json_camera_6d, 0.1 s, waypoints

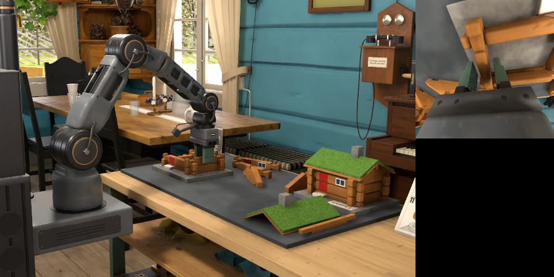R -12 65 1831, -1 98 18, -57 -15 81, 34. Base. Camera 487, 0 -98 -19
{"arm": {"position": [-0.012, 0.065, 1.831], "rotation": [-0.820, 0.100, -0.564, -0.572, -0.154, 0.805], "gripper": 0.034}, "base": [0.000, 0.000, 0.000]}

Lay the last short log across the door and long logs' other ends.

{"arm": {"position": [-0.012, 0.046, 1.831], "rotation": [-0.820, 0.100, -0.563, -0.572, -0.154, 0.805], "gripper": 0.034}, "base": [0.000, 0.000, 0.000]}
